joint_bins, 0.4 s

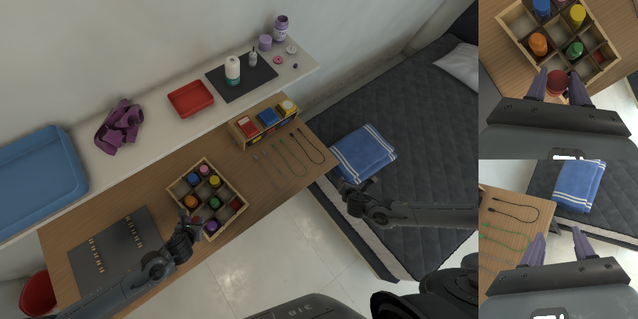R joints 22 77 -97 104 21 -55 -60, 280 -530 199, 44 -48 -76, -73 -68 0, 51. L joints 20 48 -85 110 5 -52 -117, 327 136 185, 46 -18 -87, -36 -93 0, 40. Torso joints 709. Base. Head -17 69. Camera 213 -16 1036, 35 -11 -93, -29 -96 0

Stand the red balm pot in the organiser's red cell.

128 128 128 128 128 128 128 139 130 69 91 76 226 150 75 96 128 128 128 128 128 128
